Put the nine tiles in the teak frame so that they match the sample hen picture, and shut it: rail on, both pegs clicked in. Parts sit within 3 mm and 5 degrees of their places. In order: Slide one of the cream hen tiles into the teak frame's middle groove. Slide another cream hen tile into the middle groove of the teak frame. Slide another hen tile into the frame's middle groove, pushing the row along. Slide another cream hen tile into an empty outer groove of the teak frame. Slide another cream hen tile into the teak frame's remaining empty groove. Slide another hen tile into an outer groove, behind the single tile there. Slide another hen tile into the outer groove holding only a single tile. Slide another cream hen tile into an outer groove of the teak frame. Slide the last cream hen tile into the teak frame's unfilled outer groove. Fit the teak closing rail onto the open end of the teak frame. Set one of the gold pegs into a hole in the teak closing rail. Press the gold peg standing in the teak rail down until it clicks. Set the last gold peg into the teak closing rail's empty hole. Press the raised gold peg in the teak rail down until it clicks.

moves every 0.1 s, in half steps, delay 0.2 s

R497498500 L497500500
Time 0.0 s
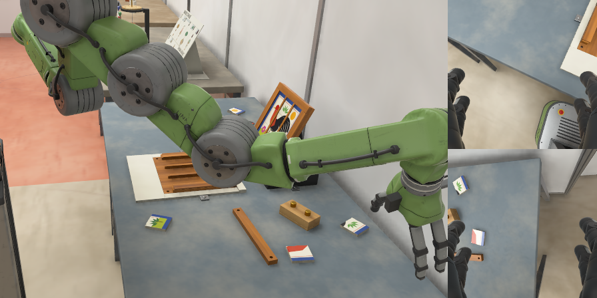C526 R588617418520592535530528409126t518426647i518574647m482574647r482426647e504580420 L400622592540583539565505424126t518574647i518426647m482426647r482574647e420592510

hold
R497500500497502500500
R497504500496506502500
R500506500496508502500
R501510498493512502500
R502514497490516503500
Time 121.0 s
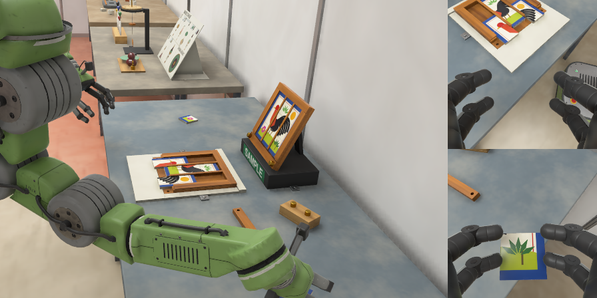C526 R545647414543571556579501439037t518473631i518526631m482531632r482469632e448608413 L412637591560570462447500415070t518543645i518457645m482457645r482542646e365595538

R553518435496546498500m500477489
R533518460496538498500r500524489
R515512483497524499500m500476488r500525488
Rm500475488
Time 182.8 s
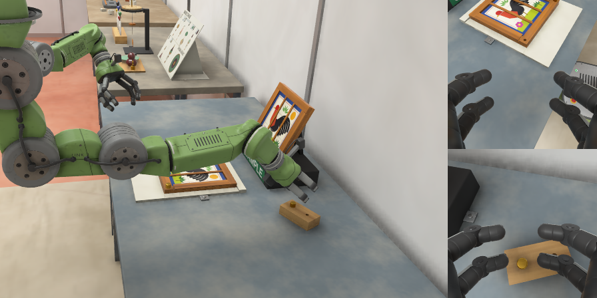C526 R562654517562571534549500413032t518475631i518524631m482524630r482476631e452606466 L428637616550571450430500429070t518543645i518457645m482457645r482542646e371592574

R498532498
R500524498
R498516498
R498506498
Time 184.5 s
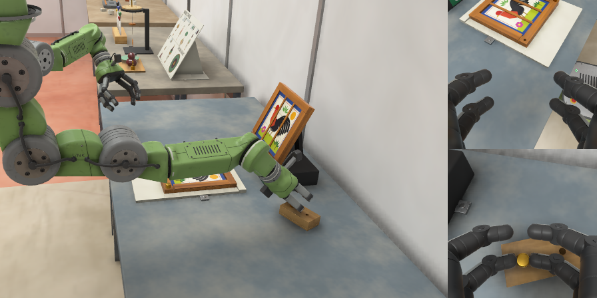C526 R562662517562571534549500413012t518484631i518512631m482514631r482486631e452608466 L428637616550571450430500429070t518543645i518457645m482457645r482542646e371591574

Rt500504500i500495500
Rt500504500i500496500
Rt500504500
Rt500504500
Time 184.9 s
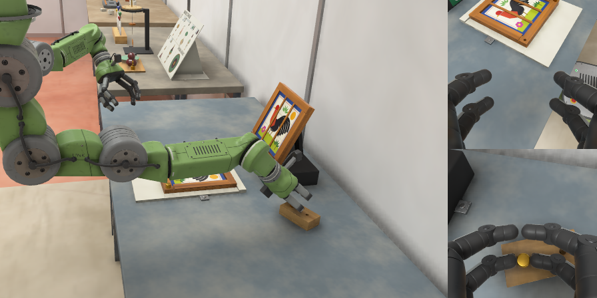C526 R562663517562571534549500413001t518490631i518507631m482516630r482486630e452608466 L428637616550571450430500429070t518543645i518457645m482457645r482542646e371591574

Rt500504499
Rt500500498i500497498m500498499r500502499
Rt500500498i500495497m500497499r500503499
R500496498t500501499m500496499r500504499
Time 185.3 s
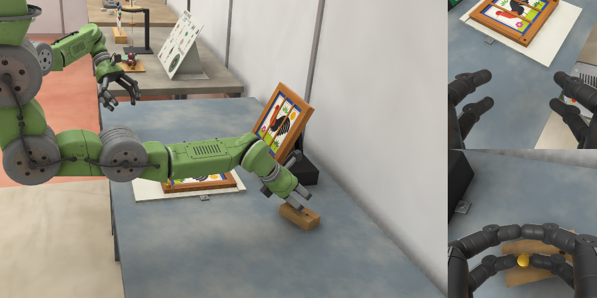C526 R562663517562571534549500413000t518493631i518506632m482516630r482486630e452608466 L428637616550571450430500429070t518543645i518457645m482457645r482542646e371591574

R500486498t500502499
R498474498
R498468498
R496468499
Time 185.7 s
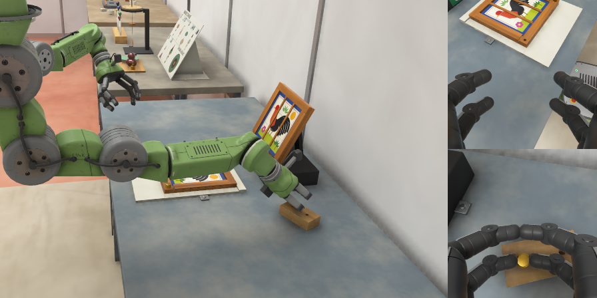C526 R562662517562571534549500413000t518492631i518504630m482515630r482487630e452608466 L428637616550571450430500429070t518543645i518457645m482457645r482542646e371591574

R490460504500498500500
R478452512500492500500
R448450532500482500500
R421456551500472500500
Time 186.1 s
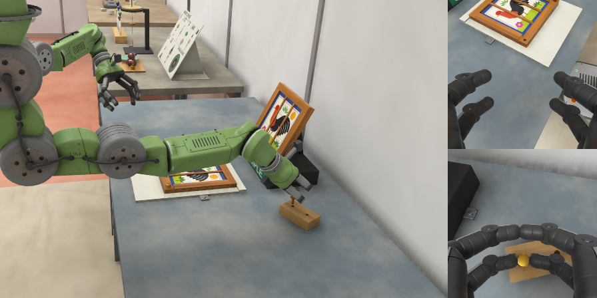C526 R561654517562571535549500413000t518492630i518504630m482515630r482487631e451606466 L428637616550571450430500429070t518543645i518457645m482457645r482542646e371591574

R404466561500466500500
R399474564500462502500
R397484565500460502500t500501499
R397488566500458502500
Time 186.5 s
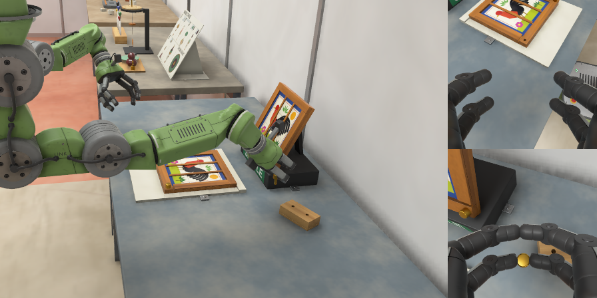C526 R549646526556570543561499421000t518492630i518504630m482515630r482487631e442605465 L428637616550571450430500429070t518543645i518457645m482457645r482542646e371591574

R397492566500458502500
R397496566500458502500
R395500565500458502500i500498499
R397500565502456502500
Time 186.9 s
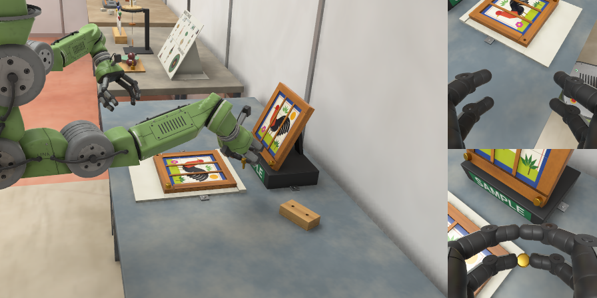C526 R524642542539571559583499445000t518491630i518504630m482515630r482487631e434606464 L428637616550571450430500429070t518543645i518457645m482457645r482542646e371591574

R395504565502454502500
R395506567500454502500i500498498
R397510566500452502500
R397512565502450502500
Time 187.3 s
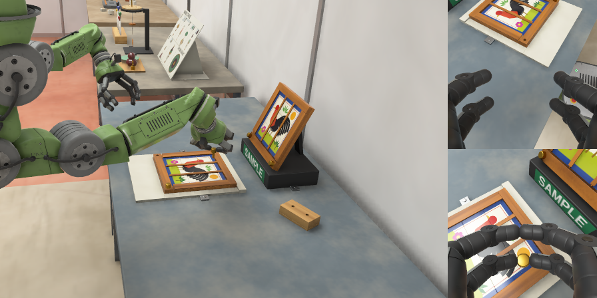C526 R504642555522571567595499469000t518491630i518504630m482515630r482487631e429606465 L428637616550571450430500429070t518543645i518457645m482457645r482542646e371591574

R396518563502448502500
R398524562500446500500
R406534559500442500500
R417540551500440502500
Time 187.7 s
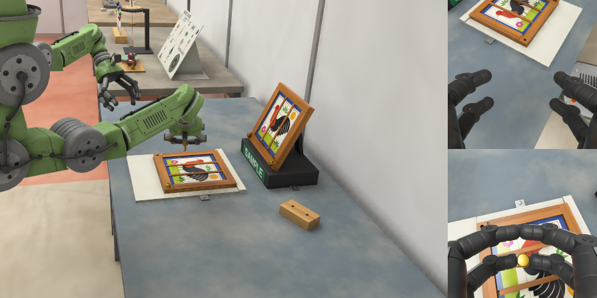C526 R479645571494571570600500508000t518491630i518504630m482515630r482487631e429606471 L428637616550571450430500429070t518543645i518457645m482457645r482542646e371592574

R442540533500448502500
R466536517500462502500
R484522504502480502500
R494506499502492500500
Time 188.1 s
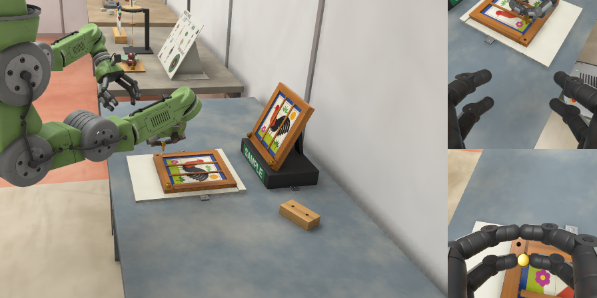C526 R462652581469571563590500544000t518491630i518504630m482515630r482487631e434606482 L428637616550571451430500428070t518543645i518457645m482457645r482542646e371592574

hold
hold
hold
hold
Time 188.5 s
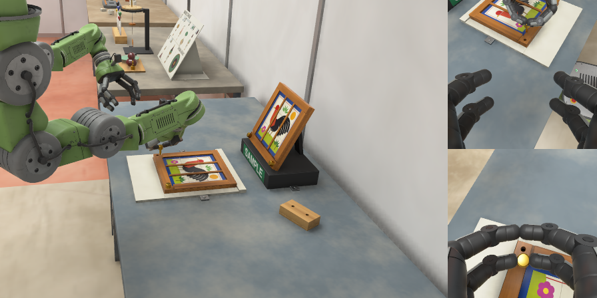C526 R459656583461571559583500555000t518491630i518504630m482515630r482487631e436606485 L428637616550571450430500429070t518543645i518457645m482457645r482542646e371591573

R492502511
R483506523
R485510519
R493512509500500500500
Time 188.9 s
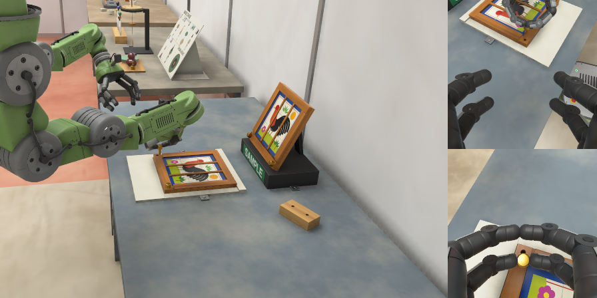C526 R458657585461571559583500555000t518491630i518504630m482515630r482487631e436606485 L428637616550571450430500429070t518543645i518457645m482457645r482542646e371591574

R498510500
R500508498
R499508496
R500506498
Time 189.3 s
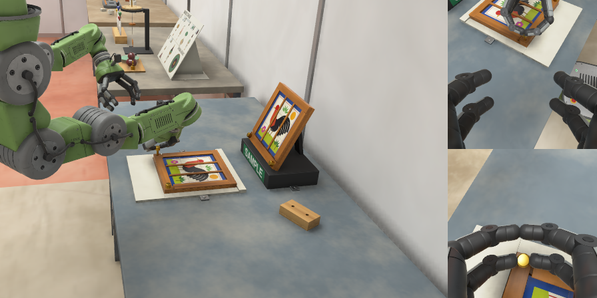C526 R456659587461571559583500556000t518491630i518504630m482515630r482487631e436606488 L428637616550571450430500429070t518543645i518457645m482457645r482542646e371591574

hold
hold
hold
R499500496t500500499i500500499m500498499r500502499
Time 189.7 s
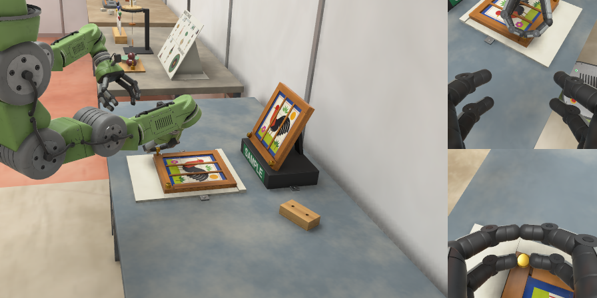C526 R456661587461571559583500555000t518491630i518504630m482515630r482487630e436606488 L428637616550571450430500429070t518543645i518457645m482457645r482542646e371591574

Rt500493501i500508501m500503500r500497500
Rt500486501i500517501m500508500r500491500
R498500498t500485502i500519501m500509500r500490500
Rt500491500i500513500
